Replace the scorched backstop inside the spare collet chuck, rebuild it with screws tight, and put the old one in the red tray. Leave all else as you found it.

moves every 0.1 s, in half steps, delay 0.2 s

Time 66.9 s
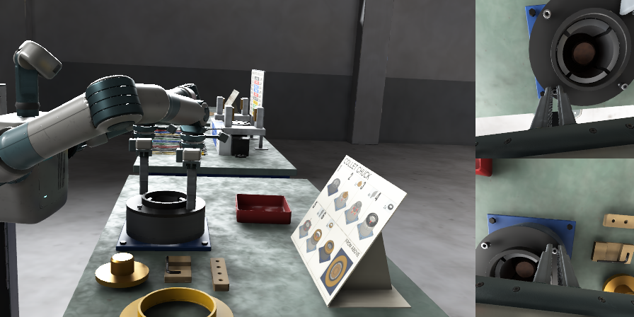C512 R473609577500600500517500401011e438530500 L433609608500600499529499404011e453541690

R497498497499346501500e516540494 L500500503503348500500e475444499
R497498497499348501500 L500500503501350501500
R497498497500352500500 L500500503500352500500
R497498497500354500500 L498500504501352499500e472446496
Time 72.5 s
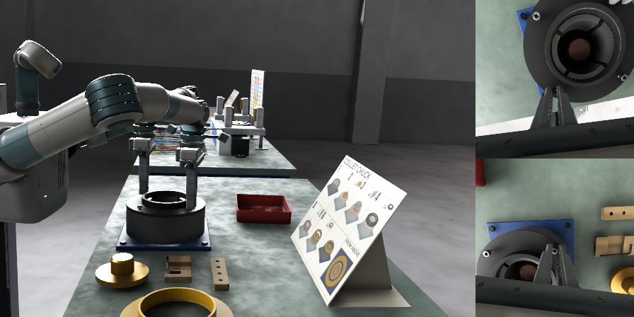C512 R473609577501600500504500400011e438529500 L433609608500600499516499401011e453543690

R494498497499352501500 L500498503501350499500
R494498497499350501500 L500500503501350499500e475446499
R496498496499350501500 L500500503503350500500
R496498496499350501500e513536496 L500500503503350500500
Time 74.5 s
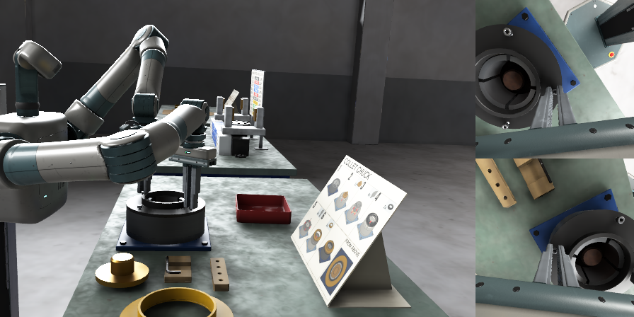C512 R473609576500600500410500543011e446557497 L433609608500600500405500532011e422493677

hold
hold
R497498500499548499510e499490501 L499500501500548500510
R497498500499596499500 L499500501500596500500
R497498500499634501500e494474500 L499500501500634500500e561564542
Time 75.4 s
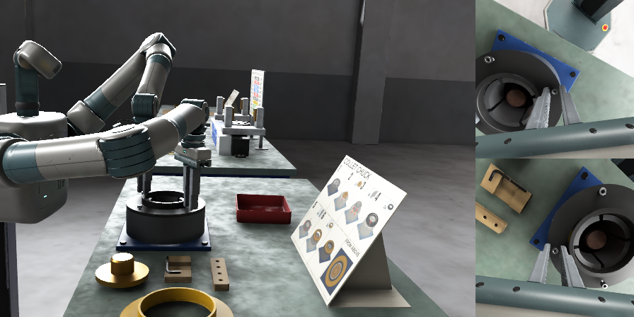C512 R473609576500600500451500587021e446554497 L433609608500600500441500580021e429501682

R499498501500648500500e492470500 L500500500500646500500
R499498501501648499500 L497500500500648500500e543564517
R499498501501646499500 L497498500500648500500
R497498500501646499500 L497498500500646500500
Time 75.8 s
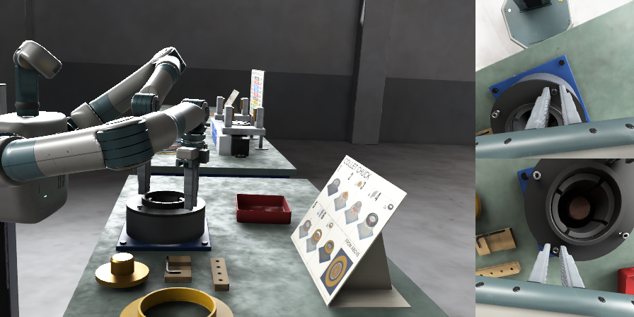C512 R473609576500600500536500593021e445549497 L433609608500600500523500597021e438512688

R497498500500646500500 L500498500500646500500e535560508
R499498499500648500500 L500500500500646500500
R500498500500648500500e490468504 L499500501500648500500
R497498500501648499500 L497500500500648500500
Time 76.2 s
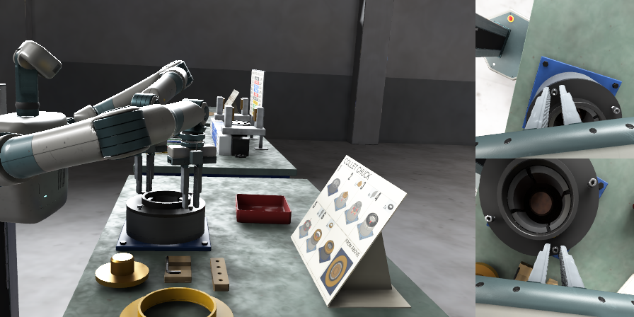C512 R473609576500600500594500533021e443544497 L433609608499600500589500545021e444523690

R497498500501648499500 L497498500499648499500e524554500
R497496500500646500500 L497498500499646499500
R497496500500646500500e488462511 L497498500499646499500
R499498501500646500500 L497500500500646500500
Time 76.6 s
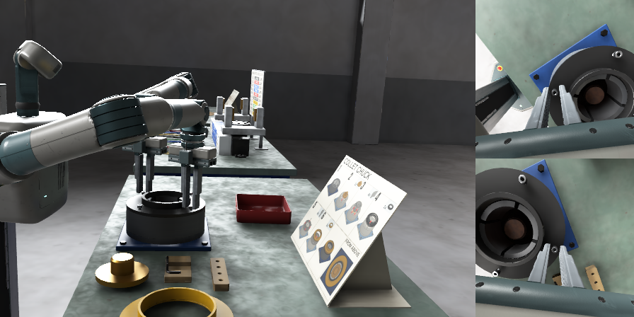C512 R473609576500600500586500449021e441538498 L433609608500600500592500460021e449532690

R497498500500648500500 L500500500500646500500e521554497
R499498499500648500500 L500500500501648499500
R499498499500648500500e484456518 L497498500500648500500
R499498499499646499500 L497498500500648500500
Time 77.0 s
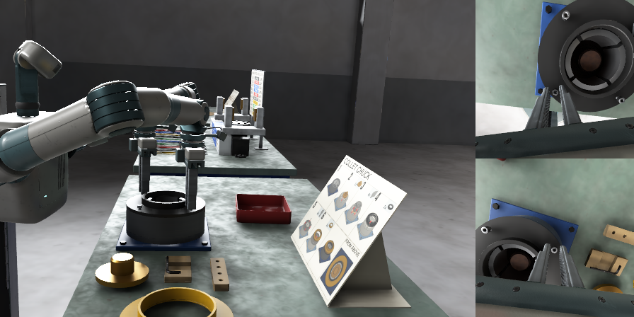C512 R473609576500600500516500401021e439531499 L433609608500600500529500404021e453541690

R497498500499638499500 L497498500500638500500e516548494
R497498500500598500500 L499500501499598499500
R499498501500544500479 L497500500500544500479
R499498501500470500500 L497498500500470500500
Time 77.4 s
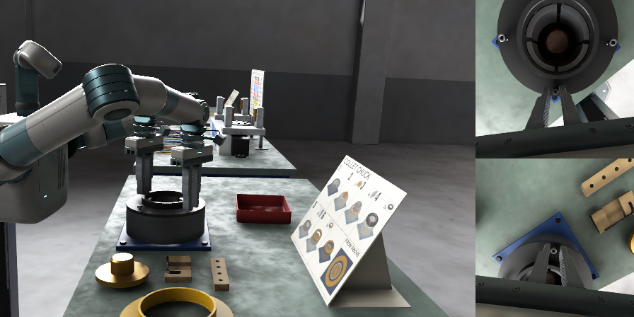C512 R473609576500600500436500424021e435523502 L433609608500600500446500416021e456550689

R496498498500410500500 L500498503501408499500
R496498498500370500500 L500498503501370499500e485456511
R496498498500356500500 L500498503501354499500
R496498498500352500500e519544488 L500498503501352499500
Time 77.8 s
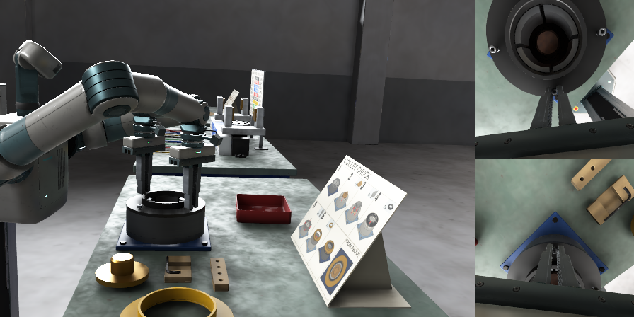C512 R473609576500600500435500424011e435524502 L433609608500600499445499416011e456550689

R494498497499350501500 L500498503501350499500
R494498497499350501500 L500498503501350499500e477444505
R494498497499350501500 L500498503501350499500
R494498497500350500500 L500498503503350500500
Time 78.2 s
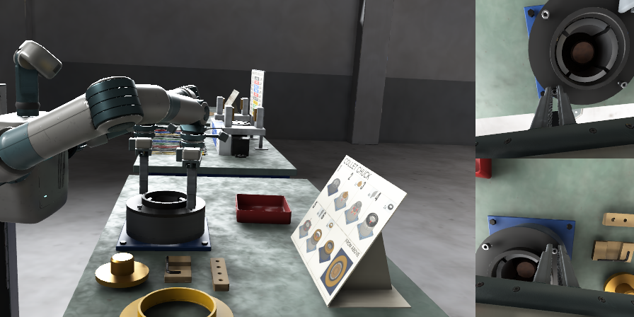C512 R473609577500600500515500401011e438531499 L433609608500600499527499404011e453541690

R496498496500350500500e514542492 L500498503503350500500e476448500
R496498496499350501500 L500498503503350500500
R496498496499352501500 L498498504501350499500e472444499
R496498496499352501500 L498498504501350499500
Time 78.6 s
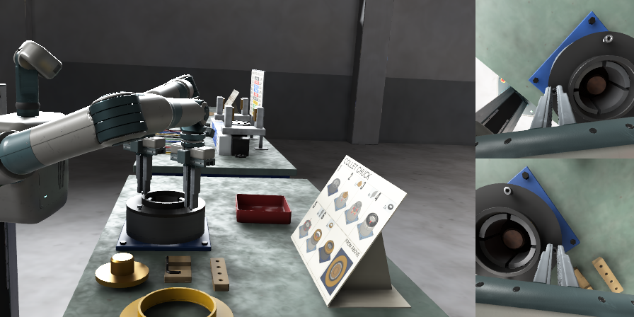C512 R473609577501600501585500448011e441538498 L433609608500600500591500459011e449532690

R496498496497350500500 L498498504501350499500e468442494
R496498496497350500500e511532500 L498498504503350500500
R497498494499350499500 L498498504501350501500
R499496496499350501500 L498498504501350501500e462440486
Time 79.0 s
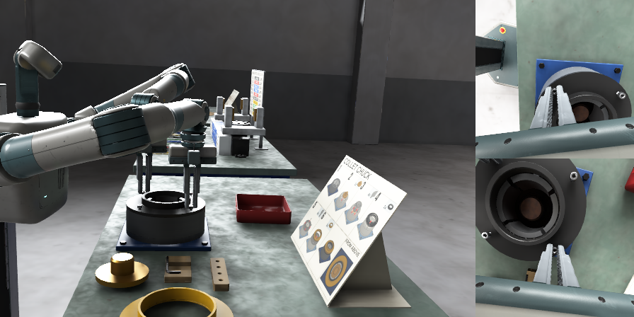C512 R473608577500600501595500532011e443544497 L433609608500600500590500543011e444523690

R499496496499350501500 L498498504501350501500
R499496496497352500500 L498498504503350500500
R499496496499352499500e507526502 L497498503503348500500e453436473
R499496496499352499500 L497496503503348500500
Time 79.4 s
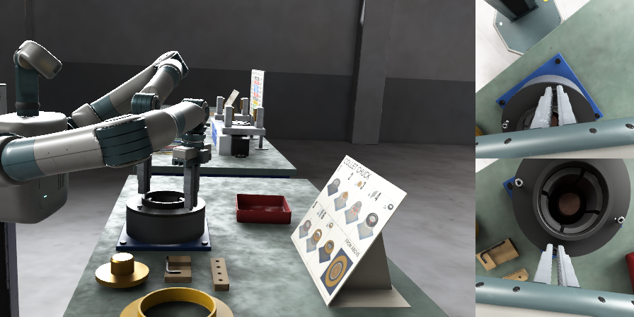C512 R473608577500600501536500593011e444549497 L433609608499600499525501597011e438512688

R497496497500350500500 L497496503501350499500e445432464
R499498499500350500500 L497496503501350499500
R499498499500360500500 L499496501501358499500e442436455
R499498499499402499500 L499496501500398500500
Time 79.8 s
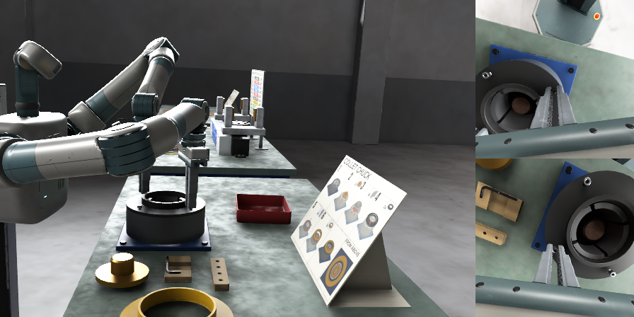C512 R473608576500600500452500588011e446554497 L433609608499600500442500581011e429502683

R499498499499448499500 L499496501500444500500
hold
hold
hold
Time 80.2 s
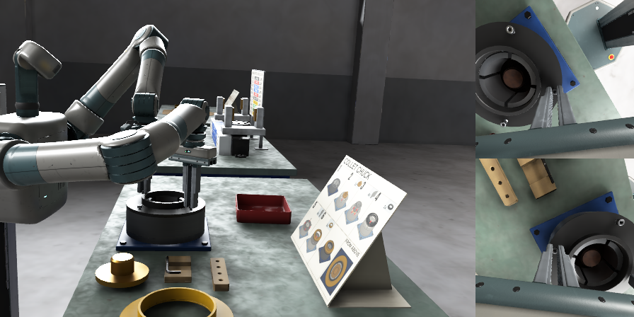C512 R473608576500600500409500541011e447557498 L433608608500600500405500530011e421493678

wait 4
L499500499
hold
hold
L497498500
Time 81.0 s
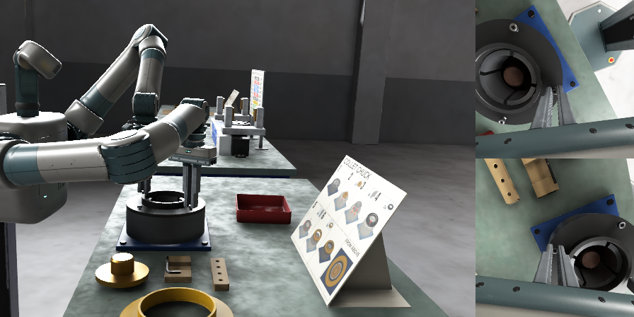C512 R473608576500600500408500540011e447557498 L433608608500600499404500527011e421493677

hold
R497498500
R497498500500500500510
R497496500
hold
R497494500
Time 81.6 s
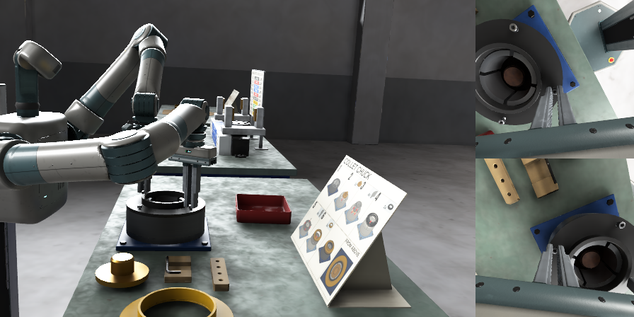C512 R473608576500600500408500540015e447557498 L433608608500600499404500527011e421493677

R496480496 L499498501500500500510
R493456490500502500500
R483446467500516500500e481468474 L497496500
R466454436500540500500e464470441 L497494500
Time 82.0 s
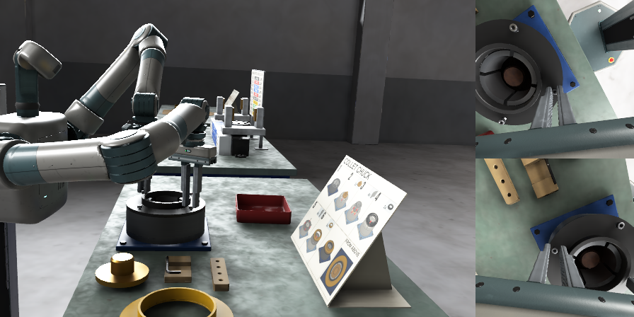C512 R473607576500600500408500540021e446557498 L433608608500600500404500527012e421493677

R453470405500560500509e448478412 L500480497
R445482387500570500500e436488396 L506460492501502499500
R441486380500572500500e427494391 L519450482501516499500
R440490379499574501500e419498392 L537456472500540500500
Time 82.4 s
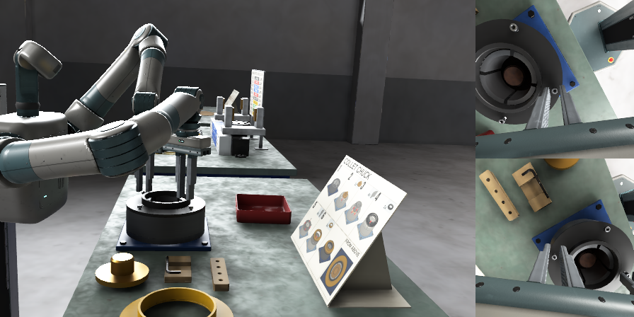C512 R468600567500600500417500556028e441552489 L433607608499600500404500527021e421493678

R440492379499574501500e414498397 L553474460500560500540
R443492379500574503500 L566488450500570500540
R445492385500568503500 L570498446500574500540
R449492397499562501500 L569502445500576500535e567558463
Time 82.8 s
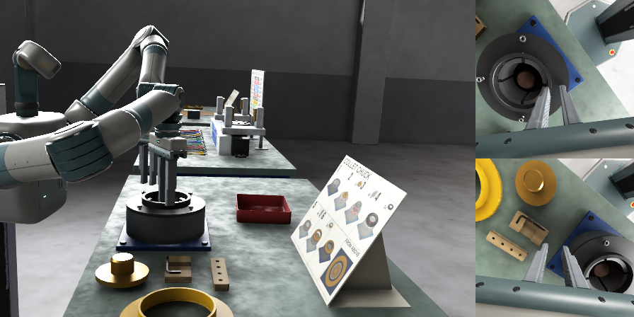C512 R459598546501600500448500586030e427551470 L439600603500600500410500545021e424495678

R461492425499546501500 L557516456500564500500
L538536470499540499500
R489496485 L520548487499518499500
L507546496499506499500
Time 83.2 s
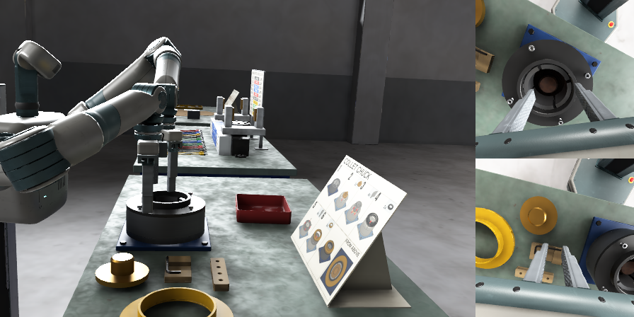C512 R450597528500600500483500599030e412552456 L450601594499600500437499578085e435504673

L500534500
hold
L497506503499500499540
L498502504500500500540
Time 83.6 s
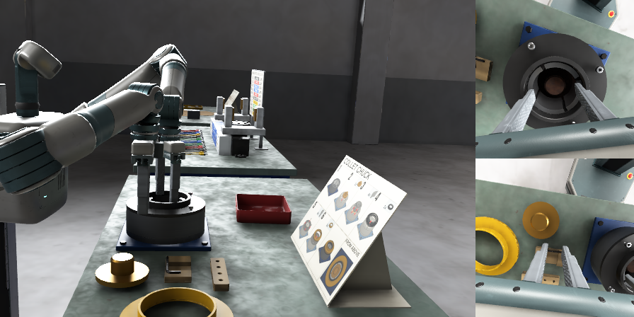C512 R449597526500600500487500599030e411552454 L453608592499600500444499583085e439509670

L498500504500500500535
hold
L499492501
L499482501
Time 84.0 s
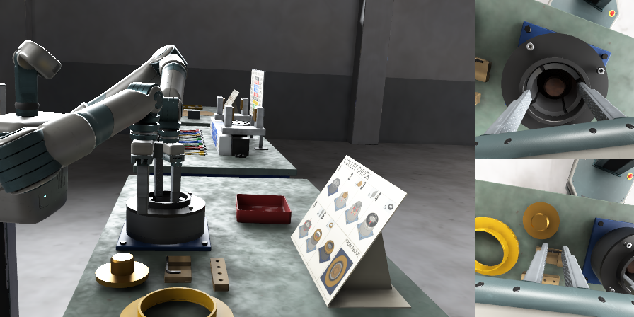C512 R449597526500600500487500599030e411552454 L453609592499600500444500583102e440510670

L499470501
L499456501
L499450501
L497456500
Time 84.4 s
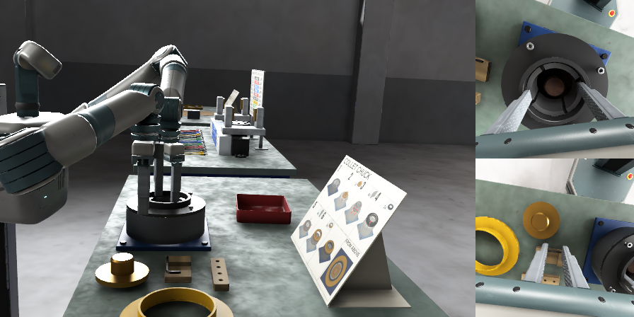C512 R450597526499600500487500599030e411552454 L453609592499600500444499583102e439510670

hold
hold
L499482501
hold
